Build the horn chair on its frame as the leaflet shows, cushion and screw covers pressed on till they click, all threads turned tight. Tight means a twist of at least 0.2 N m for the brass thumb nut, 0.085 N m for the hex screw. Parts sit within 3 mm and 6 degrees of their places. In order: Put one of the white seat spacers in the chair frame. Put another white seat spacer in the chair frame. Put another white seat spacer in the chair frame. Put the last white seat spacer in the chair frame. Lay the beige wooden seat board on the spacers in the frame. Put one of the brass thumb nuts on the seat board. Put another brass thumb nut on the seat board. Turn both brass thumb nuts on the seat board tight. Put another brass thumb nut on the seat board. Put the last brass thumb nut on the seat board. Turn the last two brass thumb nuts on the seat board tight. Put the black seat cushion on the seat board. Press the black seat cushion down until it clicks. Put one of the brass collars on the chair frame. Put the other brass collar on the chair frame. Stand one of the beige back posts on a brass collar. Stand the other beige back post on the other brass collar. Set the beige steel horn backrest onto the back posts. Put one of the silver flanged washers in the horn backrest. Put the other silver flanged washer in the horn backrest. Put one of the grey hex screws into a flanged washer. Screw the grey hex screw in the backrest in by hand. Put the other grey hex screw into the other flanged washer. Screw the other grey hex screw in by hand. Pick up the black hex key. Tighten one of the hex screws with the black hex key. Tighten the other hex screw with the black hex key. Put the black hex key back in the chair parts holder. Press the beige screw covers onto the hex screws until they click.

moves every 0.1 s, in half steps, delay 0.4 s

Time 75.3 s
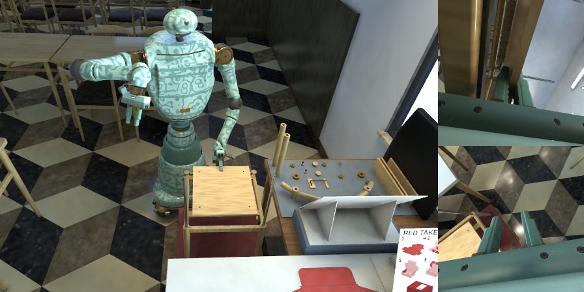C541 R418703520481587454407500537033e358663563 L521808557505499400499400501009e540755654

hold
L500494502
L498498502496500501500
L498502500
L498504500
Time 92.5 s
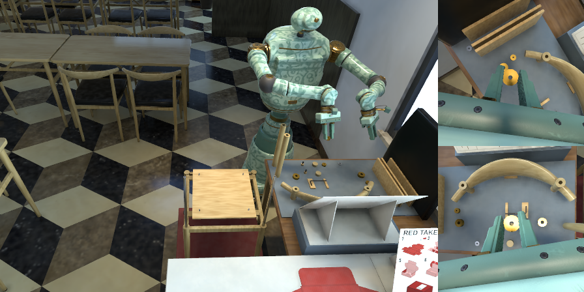C541 R650734547513587452403500474023e573685591 L714740558538587468434501425023e735702635

B507472487
B509465484
B511458481
L498498500 B512452478
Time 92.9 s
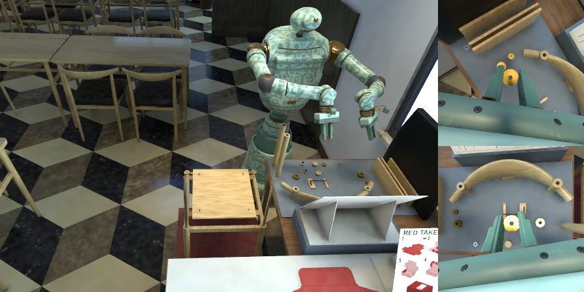C541 R645734545512587452403500476023e566685590 L709740555537587467433500426023e729702630

B513448476
B515443474
B515438472
B516435471
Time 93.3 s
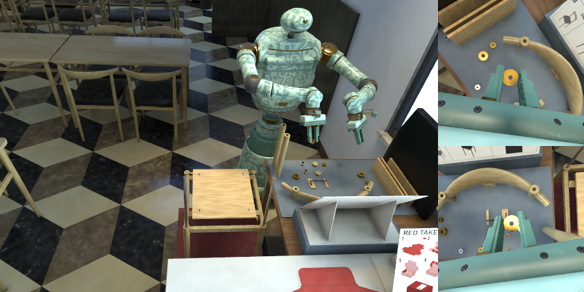C541 R622734537510587451402500481023e543685586 L686740544535587465429500429023e708702617

B517433469
B517432468
B517430468
B517431469
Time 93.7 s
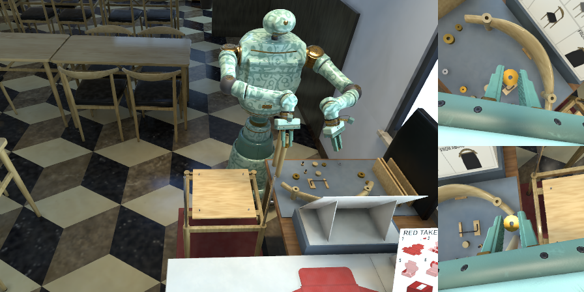C541 R585734527506587451401500489023e510685582 L650740529533587462424501435023e676702599

B517431469
B516433469
B516436471
B515439472
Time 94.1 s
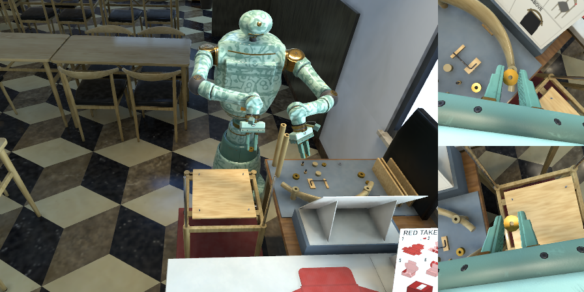C541 R541734520501587450400500498023e471685581 L605740515529587460418501443023e639702582

B514442474
B513448476
B512453479
B511459481
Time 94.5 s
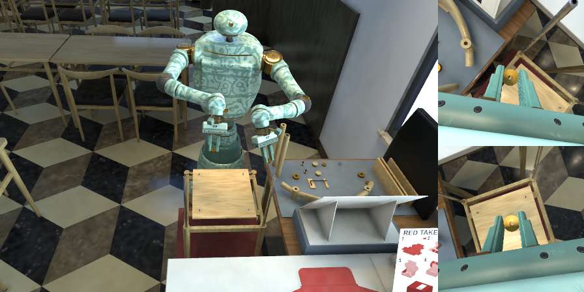C541 R498734516497587450400500507023e435685584 L562740506525587457413501450023e602702570

B509466484
B507472487
B505479491
B504487494
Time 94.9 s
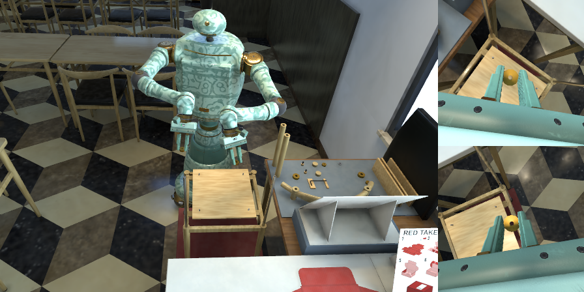C541 R465734516493587451401500514023e409685588 L528740501522587455410501457023e575702563

hold
hold
hold
hold
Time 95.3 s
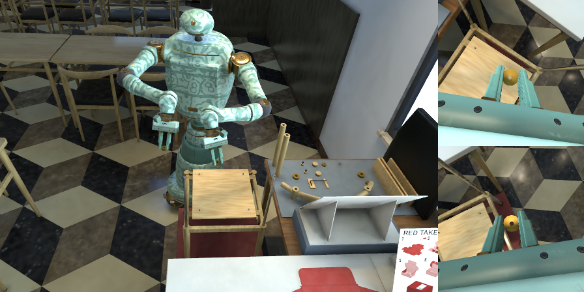C541 R448734517492587451402501518023e397685590 L511740500521587455408501460023e562702560

hold
hold
hold
hold
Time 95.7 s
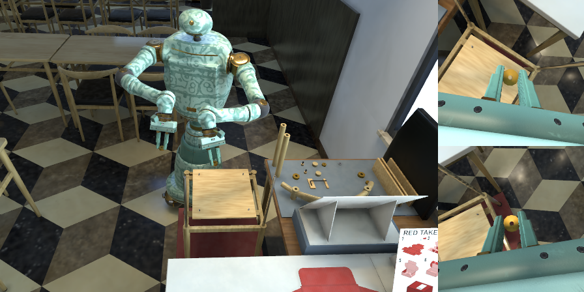C541 R448734517491587451402500518023e397685590 L511740500520587455408501460023e562702560

hold
hold
R500502502 L500502500
R500514500e498522498 L500514500e500512498
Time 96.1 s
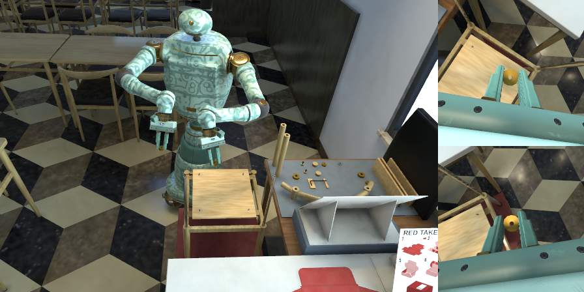C541 R448734517491587451402500518023e397685590 L510740500520587455408501460023e562702560

R500532500e497544493 L500530502e503528494
R500546500e495556491 L500546500e505542493
R500554498500500500500e495558491 L500554498e503546492
R500548500e495554491 L500548500e503542490
R500540502e493548491 L500540502500500500500e503540490
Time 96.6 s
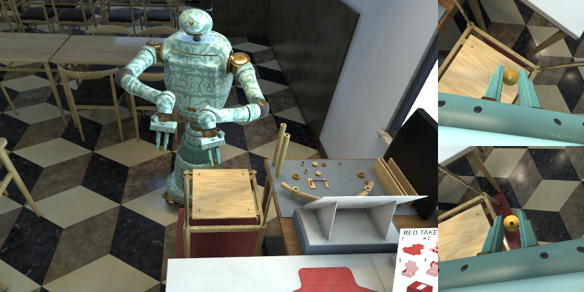C541 R448737517491587451402500518023e396690590 L510742500520587455408501460023e562705560

R500536502e493544491 L500536502e503538490
R500538502e494544489 L500538502e505536491
R500536500e494544489 L502536502e506536489
R500536500e494544489 L500536502e506536489
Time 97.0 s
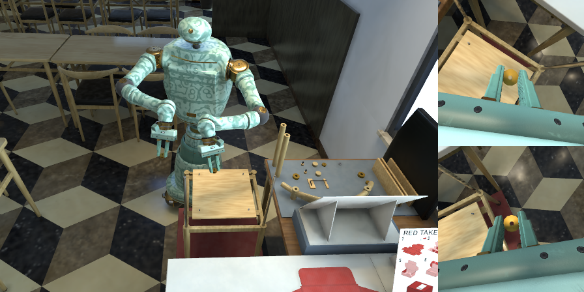C541 R448748517491587451402500518023e395702588 L510753500521587455408501460023e563714558

R502530502e494538489 L500530502e506532489
R502516502e494528489 L500518502e506522487
R499502504 L502502500
hold
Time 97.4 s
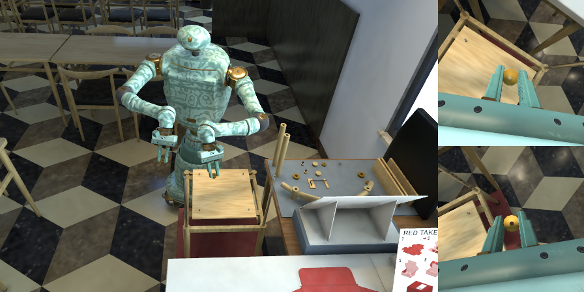C541 R448756517491587451402500518023e393712585 L510762500520587455408501460023e564722556

hold
R502502502 L499502504
hold
R507506507 L508506499500496500500
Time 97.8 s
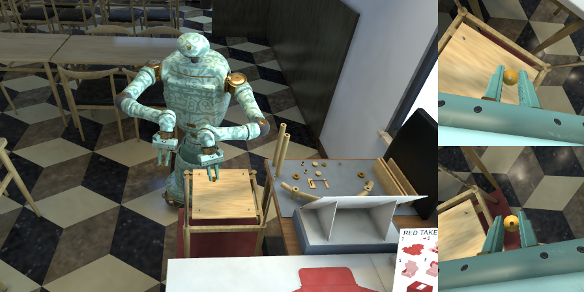C541 R448759517491587451402500518023e392715584 L510765499520587455408501460023e565725554

R523516524 L531520495500488500500
R541528538 L556536490500476500500
R555542553 L579550488500460500500
R565550564 L585556486498448500500
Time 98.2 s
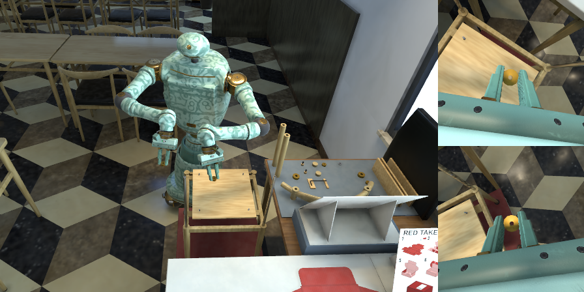C541 R448759517491587451402500518023e392715584 L511765500521587455408501460023e565725554

R567552567 L579552488498442500500
R567554567 L568548492500440500500
R567556567 L559544495500442500500
R567556567500498500500 L553542496498442500500
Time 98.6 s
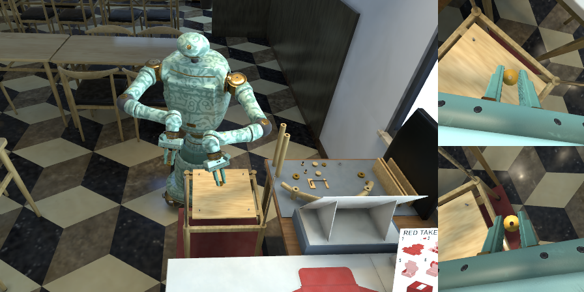C541 R458767527491587451402500518023e397719583 L524774497531587461420501440023e569728557

R567558567 L547542497498442500500
R565560564 L543542498500442500500
R562562562 L538542500500442500500
R556564557 L532542501500444500500
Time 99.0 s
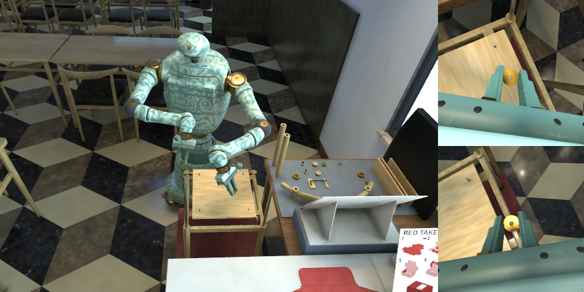C541 R472779541491587451402500518023e408726582 L538785495545587478454501411023e566731556

R544560545500498498500 L524542502498452500500
R531552533 L516538500498464500500
R516536517 L508532499498482500500
R505524507 L504524501
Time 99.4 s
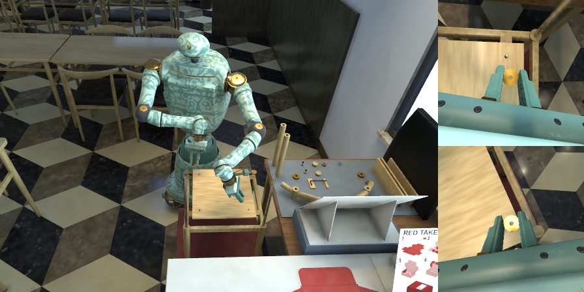C541 R486792554491586450402500517023e421734583 L548795495550586500497501400023e557733554

R501518504 L502518500
R500512502 L500514500
R498506500
hold
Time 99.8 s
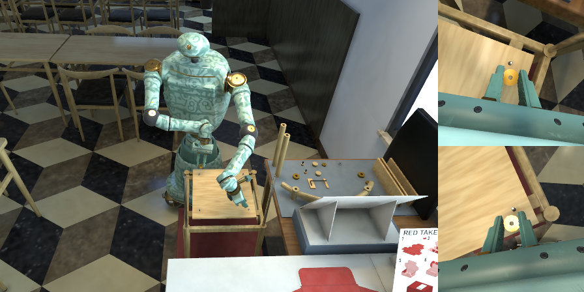C541 R492803559492587450401500517023e426740586 L551803495550586510520500402023e550736554

hold
hold
hold
hold
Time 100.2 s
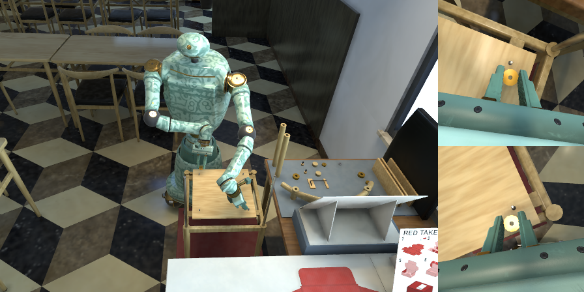C541 R492805560492587451401500516023e426741586 L551805495550586510519500402023e549736554

L498498502
hold
R498498500
hold
R500498502
hold
R500500498 L504498503
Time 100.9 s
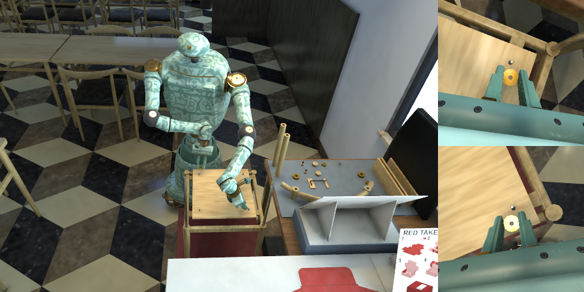C541 R492805560492587451401500516023e425741586 L551805495550586510519500402023e549736554

R497500493 L508500503
R497500491 L510502501
R498500490 L512502502
R498500490500500502500 L512500504
R496500489 L512500504500500502500
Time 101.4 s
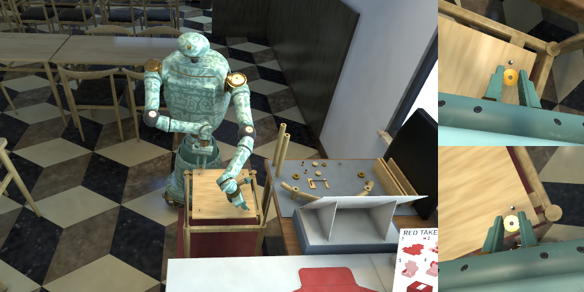C541 R491805559492587451401500516023e425741586 L551805495550586510519500402023e550736554

R497500491 L510502503
R497500491 L510502503
R498500490 L510500501
R496500489 L512500502
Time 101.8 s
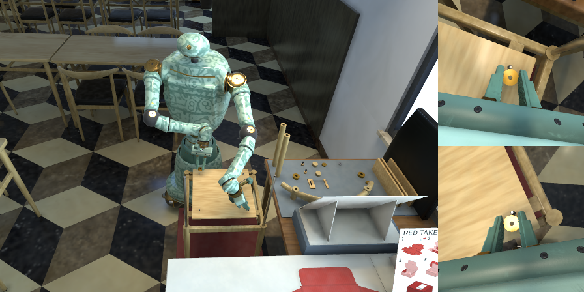C541 R491805557491587451401500517023e425740586 L554806495550586509519500402023e552737554

R495500491 L512502504
R497500491 L510504503
R499504496 L506506503
R500508500 L502508502
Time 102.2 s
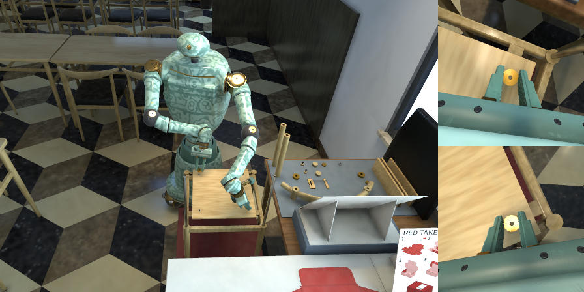C541 R490806554491587451401499517023e425740586 L556806496549587510519500402023e554737555

R502510502 L500510500
R502510502 L500510500
R500510502 L500510500
R500510502 L498510502
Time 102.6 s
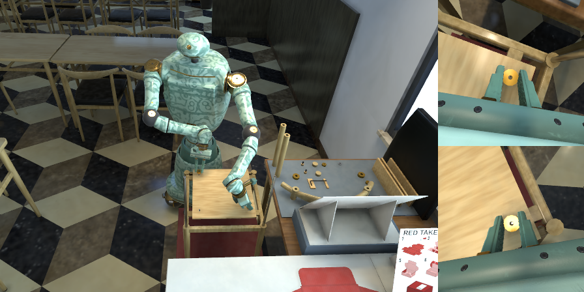C541 R489807553491587451401500517023e425740586 L558808496549587510519500402023e555738555

R500512502 L500508502
R500510502 L500506500
hold
R500498502500500500500 L500498502
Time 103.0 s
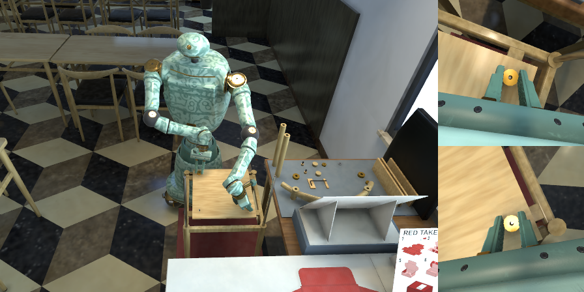C541 R490809553491587451401500517023e425742587 L558810496549587510519500402023e553738555

hold
hold
hold
hold
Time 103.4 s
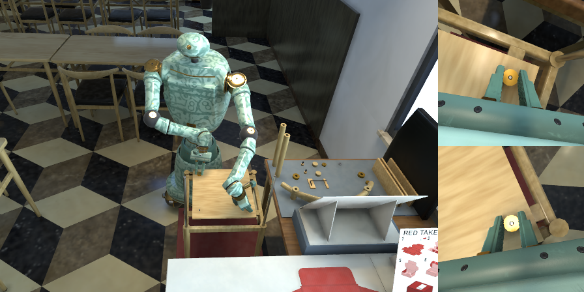C541 R490811553491586450401500517023e425742587 L558811496549587510519500402023e552739555

hold
hold
R500500502
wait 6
R500500502502500500511 L500498502500500500511
hold
hold
hold
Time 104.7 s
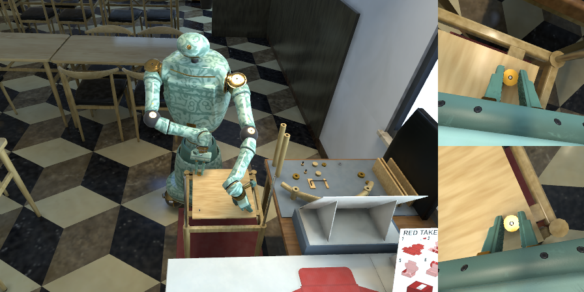C541 R490811553491586450401500517023e425742587 L558811496549587510519500402023e552739555

R500500500502500500500 L500498500500500502500
R500500502510500498500 L498498500499500510500
R499500504519500497500 L498500500497500520500
R499500504527500496500 L498502500494500527500
R501502504531500495500 L496502499493500531500
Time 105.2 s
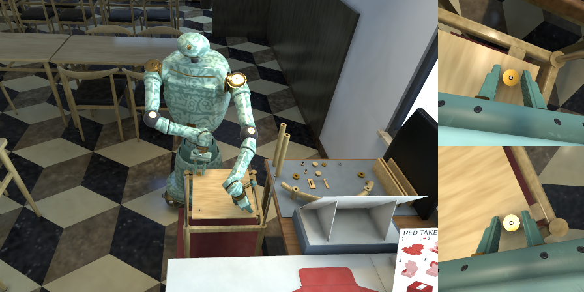C541 R490811553491587451401499517034e425742587 L558811496549587510519500402034e553739555

R501502504531500495500 L496500501493500533500
R499502506533500495500 L496500501493500533500
R501500506533500495500 L496502499493500533500
R501500506531500495500 L496502499493500531500
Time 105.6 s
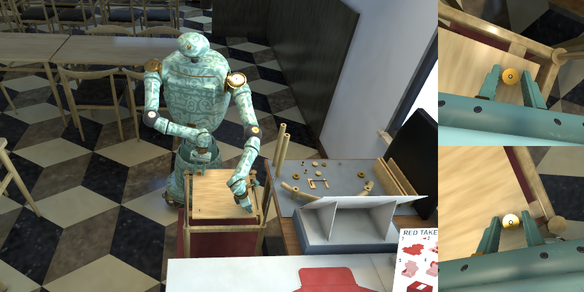C541 R490811554494594466401499517034e424741586 L557812496535594507519500402034e562738558

R499500504525500496500 L496500499496500526500
R499500504517500496500 L498498502497500518500
hold
R500500502502502500500
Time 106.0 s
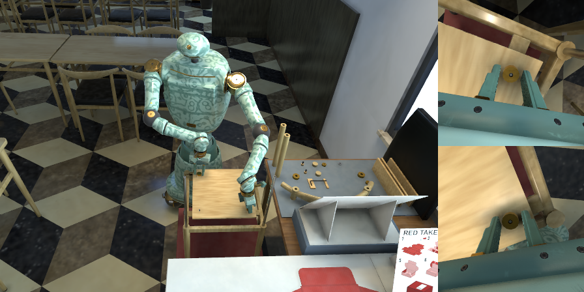C541 R490812555498599489401499516034e426741586 L556812496511599502519500402034e571739562

L500500500500500502500
R500500500500500500500
hold
hold
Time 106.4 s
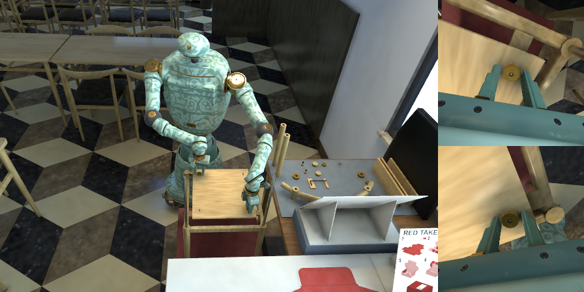C541 R490812555500600500401500516034e427741587 L556812496500600500519500402034e573739563

R500498500500500500466 L500498502500500500466
R502496498500508500500 L502498502500508500500
R502498498500544500500 L502498502500546500500
R500498498498584500500 L502498502498588498500
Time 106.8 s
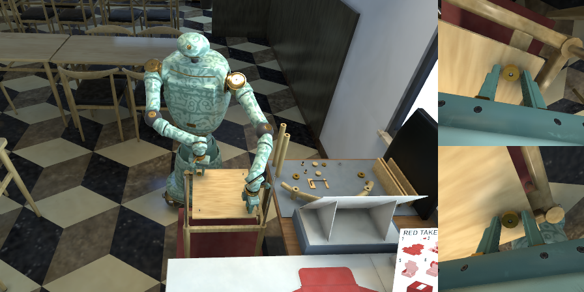C541 R490812555500600500401500517034e427741587 L556812495499600500519500402034e573739563

R500498498498604500500 L502498500498608498500
R500498500498610500500 L502498500500594500500
R500498500500610500500e499490496 L502498500500518500500
R500498500500600498500 L502498500500444500500
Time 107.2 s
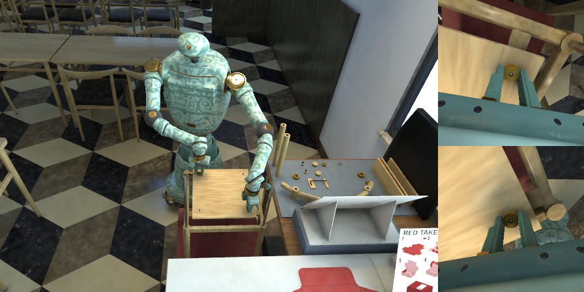C541 R490812555500600501408499538023e427741587 L556812496499600500495500400023e573739564

R498498500498562500500 L502498500500442500500
R498498500500522500500
R498498500500504500500
hold
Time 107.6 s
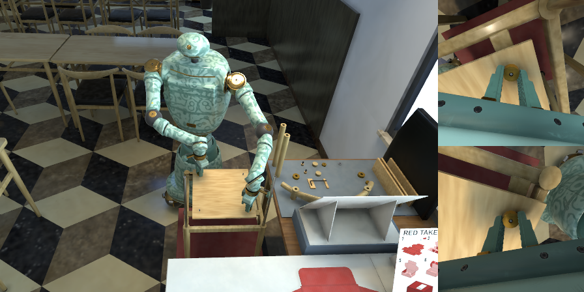C541 R490812555499600500463499593023e427740586 L556812496499600501459500409023e573740564

hold
R498498500498544500500 L502498500500450500511e502492498
R498498500498588500500 L502498500500404500500
R498498500500606500500 L500498500500388500500
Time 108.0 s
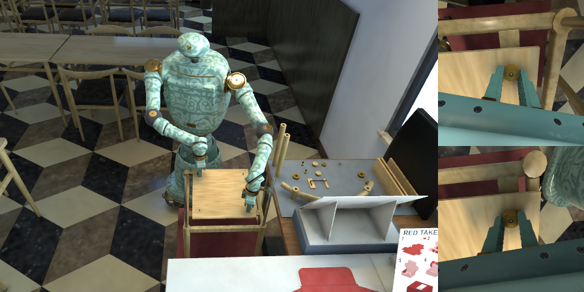C541 R490812555500600500482499598023e427740586 L556812496499600501476500403023e573740564

R500498502500608500500 L500500502500390500500
R500498502498608500500 L500498502500390500500
R500498502498606498500e499490496 L500498502502388500500
R500498502498608498500 L498498502502388500500
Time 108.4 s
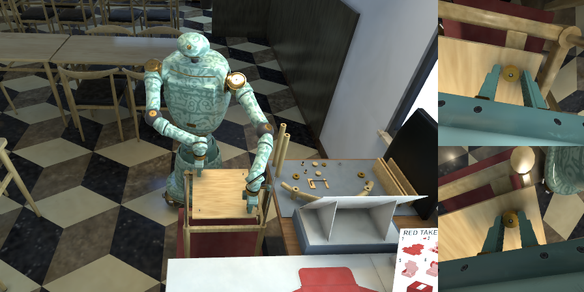C541 R490812555499600500524500597023e428739586 L556812496499600500521500402034e573739563

R500498502500608498500 L498498502500388500500
R500498502500608498500 L500498500500388500500
R502498502500608498500 L502498500500390502500
R502498502500606498500e501488494 L500498502500390502500e506492499
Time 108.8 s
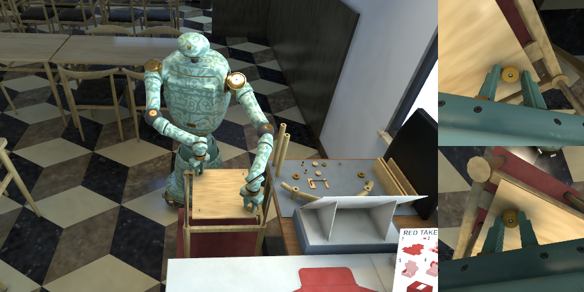C541 R490812555500600500587500550023e427738585 L556812496500600500587501450034e573738563

R502498502500606498500 L500498502500388500500
R502496502500608498500 L500498500500388500500
R502496502498594498500 L500500502500390502500
R504496503498520498500 L500498502500388502500
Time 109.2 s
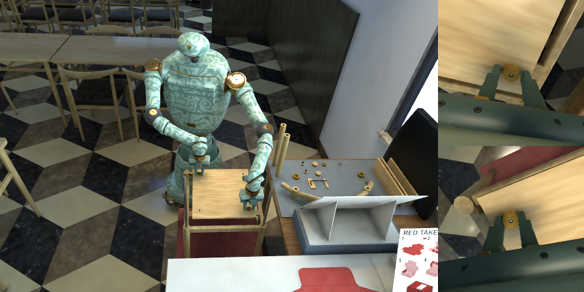C541 R490812555499600500596501472023e428736584 L556812496500600500595500531034e574738563

R504496503500438498511 L500498502502388500500
R504496503500400500500 L500498502502390500500
R500498500500392500500 L500498502500404500500
R498500500500394500500 L500498500498482500500
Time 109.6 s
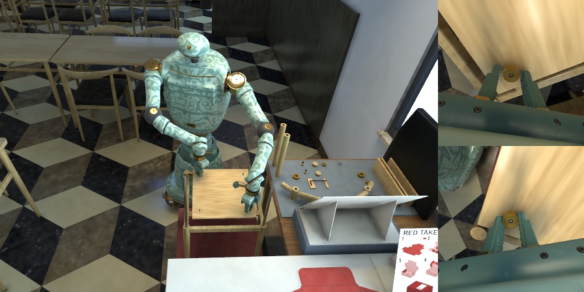C541 R490812555499600500556501417023e428735584 L556812496500600500540500592034e574737563

R498500500500394500500 L500500500498566500466
R500500500500394500500 L500500500500604500500
R500500502500396502500 L500500502500610500500e500496498
R500500502500394502500 L500500502500612500500
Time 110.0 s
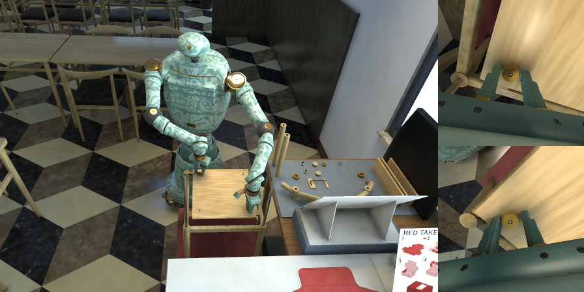C541 R490812555499600500597501475034e428737585 L556812496500600500471500596034e574737563

R500500500500394500500 L500500502500612498500
R500498500500396500500 L500500502498610500500
R500498502500396502500 L500498502500610500500
R500500502500394502500e500500500 L500498502500612500500
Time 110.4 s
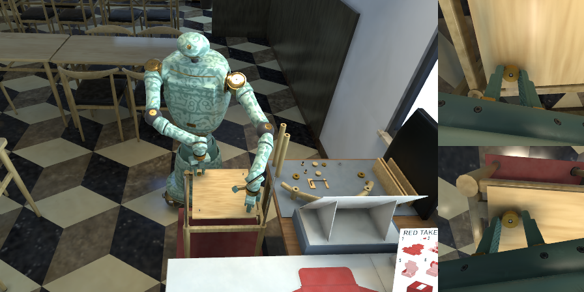C541 R490812555499600500585500552034e427739585 L556812496499600500545500590024e574737563

R500500500500394500500 L500498502500612500500
R500498500500394500500 L500498502500612498500
R500498502500394500500 L500498502498610498500
R500498502500394500500 L500498502498610500500
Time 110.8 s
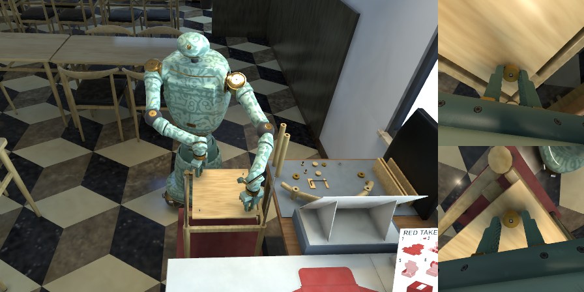C541 R490812555499600500523500597034e427740586 L556812496499600500596501527024e574738563

R500500502500394502500 L500498502500612500500
R500500500500396502500 L500498502500612498500
R500498500500394500500 L500498502500612498500e500496498
R500498502500394500500 L500498502498612500500
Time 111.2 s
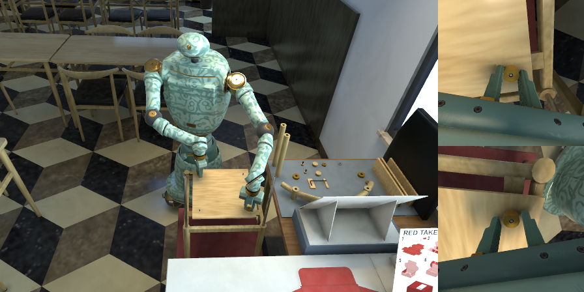C541 R490812555500600500446500584034e427741586 L556812496499600500584500446024e574739564

R500500502500394500500 L500498502498610500500
R500498502500394500500 L500498502498610498500
R500498502500394500500 L500498502500596498500
R500500502500396500500 L500498502500518500500
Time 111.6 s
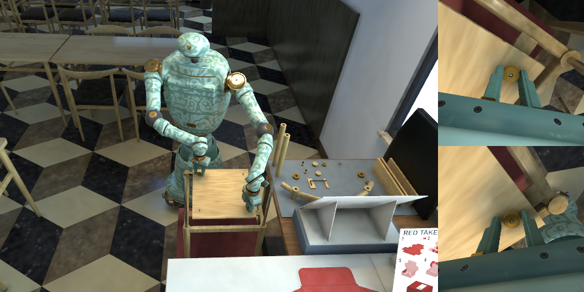C541 R490812555499600500402499520034e427742587 L556812496500600501516501401024e574739563

R500500500500396500500e500496500 L500498502500436502510
R500498500500394500500 L500498502500396500500
R500498500500408500500 L500498502500386500500
R500500502500482500500 L500498500500386500500
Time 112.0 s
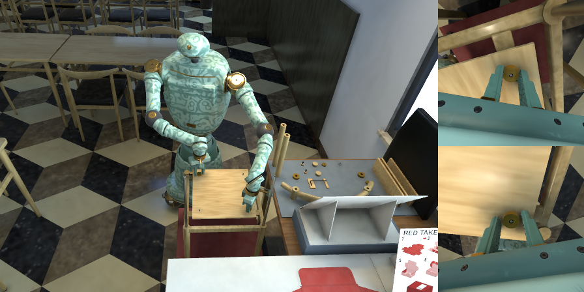C541 R490812555499600500417500444034e427743587 L556812496500600500449500414024e573739564

R500498500498562500466 L500498500500388502500
R500498500498600500500 L500498500500390502500e503492494
R500498502500598498500 L500498502502396500500
R500498502500562498500 L500498502502434500500
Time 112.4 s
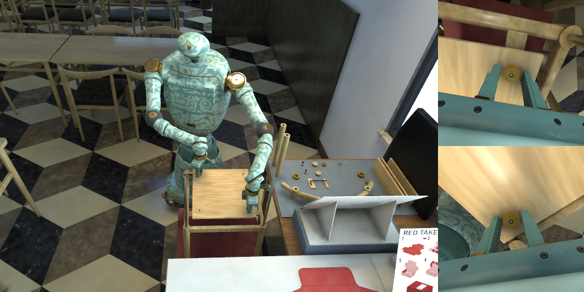C541 R490812555499600500470500405034e427743587 L556812496500600500521500402034e573739564

R500498502500522500500 L498498500500478500500
L500498500
hold
hold
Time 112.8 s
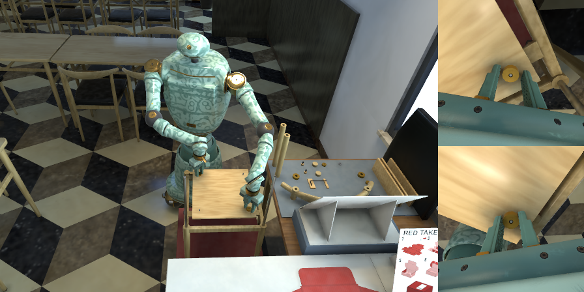C541 R490812555500600500418500442025e427742587 L556812496500600500584500445034e573738563

hold
R500498502500544500500 L500498502500454500500
R500500502500588500500 L500498502500406500500
R500500502500604500500e501492496 L500500502500390502500
R500498502500606500500 L500500500500390502500
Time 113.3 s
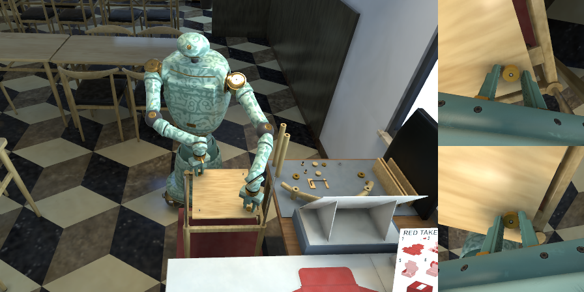C541 R490812555500600500416500446025e427742587 L556812496500600500586500448034e573738563

R500498502500606500500 L500498500500388500500
R502498502498606498500 L498496502500390500500
R502498502498606498500 L500498502500390502500
R502498502500606498500 L500500502500388502500
